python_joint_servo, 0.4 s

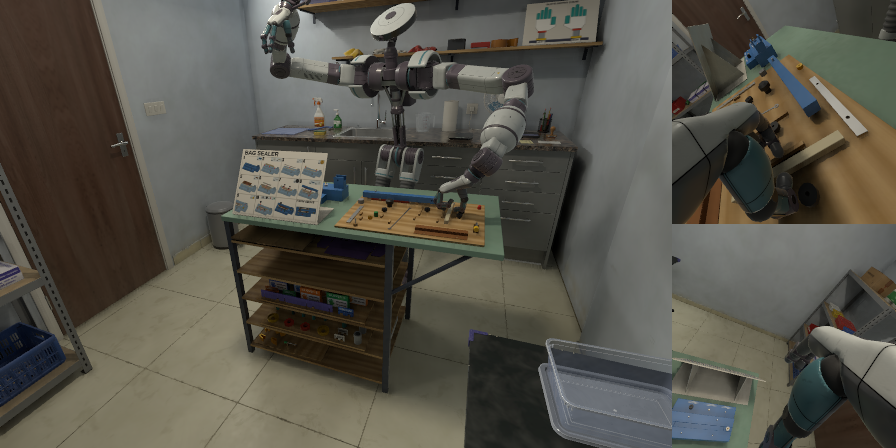R joints 113 47 -57 104 -104 106 -131, 650 -221 1494, 0 0 -100, 100 0 0, 119, tips 21 -14 152, 30 130 154, 6 130 155. L joints 93 78 -115 81 140 -52 -99, 531 575 844, 0 1 -100, -28 96 1, 14, tips 24 -33 133, 26 -80 135, 9 -54 93. Torso joints 543. Base. Camera 1834 1044 1395, -70 -58 -41, -63 78 -4
right.servo_j([1.980, 0.827, -0.993, 1.815, -1.820, 1.858, -2.279])
right.gripper.move(0.119)
right.move_thumb(0.021, -0.014, 0.152)
right.move_index(0.030, 0.130, 0.154)
right.move_middle(0.006, 0.130, 0.155)
left.servo_j([1.619, 1.355, -2.014, 1.414, 2.435, -0.907, -1.734])
left.gripper.move(0.014)
left.move_thumb(0.024, -0.033, 0.133)
left.move_index(0.026, -0.080, 0.135)
left.move_middle(0.009, -0.054, 0.093)
torso.move(0.543)
base.move(0.000, 0.000, 0.000)

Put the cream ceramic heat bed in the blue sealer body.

right.servo_j([1.980, 0.825, -0.994, 1.814, -1.820, 1.857, -2.279])
left.servo_j([1.601, 1.346, -2.010, 1.403, 2.446, -0.896, -1.750])
left.gripper.move(0.005)
left.move_thumb(0.024, -0.039, 0.134)
left.move_index(0.027, -0.073, 0.135)
